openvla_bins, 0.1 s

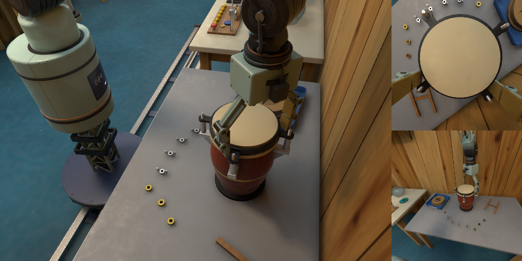R 152 22 723, 6 69 72, 90 -35 26, 166. Base. Camera 1470, -7 -69 -72

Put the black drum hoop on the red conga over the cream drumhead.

128 128 128 128 128 128 217 128 128 128
